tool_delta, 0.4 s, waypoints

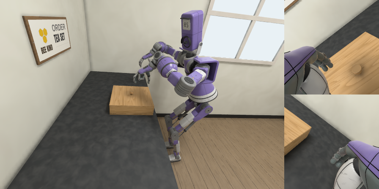R 71 406 1325, 0 100 0, -99 0 -13, 79, tips 15 0 124, 21 94 125, 4 93 125, -13 94 121. L 39 406 922, 0 100 0, 100 0 5, 84, tips 15 2 124, 23 -97 125, 6 -97 125, -10 -40 66. Base. Camera 648, 5 49 87, 100 -10 0

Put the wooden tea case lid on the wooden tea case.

done
